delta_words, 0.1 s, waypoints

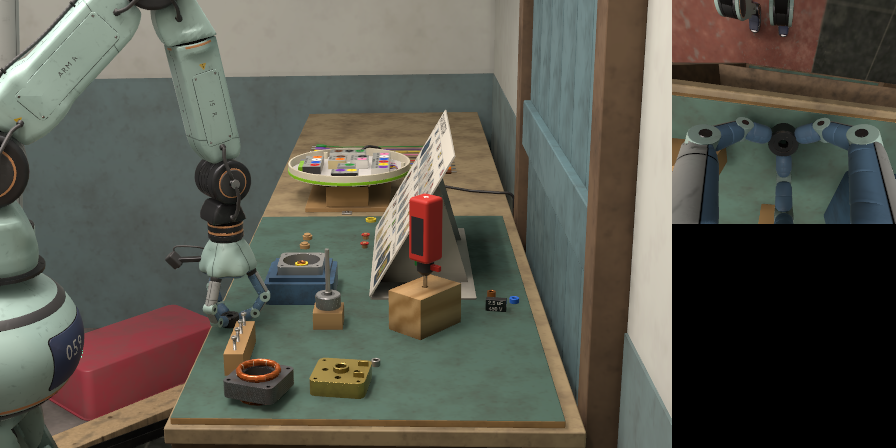R -196 674 1639, 0 100 0, 44 0 90, 28, tips 0 -23 132, 19 11 132, -18 10 132. Base. Camera 693, -1 29 96, 100 2 0

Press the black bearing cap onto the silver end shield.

R right 0 tipaway 0 close 16t500505498i494498497m507497497 B500500500
